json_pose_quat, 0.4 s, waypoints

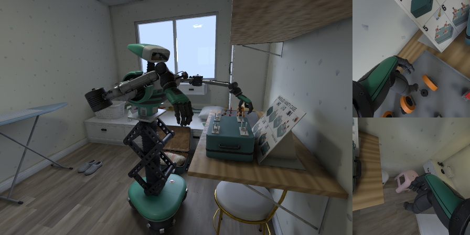R 423 -490 1116, 1 1 -100, 82 -57 0, 42, tips 15 18 125, 21 75 125, 4 76 125, -12 76 122, -28 78 109. L 678 247 960, 0 -1 -100, -97 23 0, 37, tips 14 -21 124, 23 -73 125, 6 -73 125, -10 -40 66, -21 -39 60. Base. Camera 632 -1106 1336, -34 89 -30, 94 35 -4
{"right": {"position": [0.423, -0.490, 1.116], "rotation": [0.002, -0.886, -0.464, -0.005], "gripper": 0.042, "thumb": [0.015, 0.018, 0.125], "index": [0.021, 0.075, 0.125], "middle": [0.004, 0.076, 0.125], "ring": [-0.012, 0.076, 0.122], "little": [-0.028, 0.078, 0.109]}, "left": {"position": [0.678, 0.247, 0.960], "rotation": [0.002, 0.621, -0.784, 0.001], "gripper": 0.037, "thumb": [0.014, -0.021, 0.124], "index": [0.023, -0.073, 0.125], "middle": [0.006, -0.073, 0.125], "ring": [-0.010, -0.040, 0.066], "little": [-0.021, -0.039, 0.060]}, "base": [0.000, 0.000, 0.000]}

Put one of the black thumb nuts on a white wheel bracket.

{"right": {"position": [0.423, -0.489, 1.115], "rotation": [0.000, -0.884, -0.468, -0.004], "thumb": [0.015, 0.019, 0.124], "middle": [0.004, 0.076, 0.126]}, "left": {"position": [0.646, 0.272, 0.946], "rotation": [0.005, 0.587, -0.810, 0.003], "thumb": [0.015, -0.020, 0.124], "index": [0.023, -0.072, 0.125], "ring": [-0.010, -0.041, 0.066]}, "base": [0.000, 0.000, 0.001]}
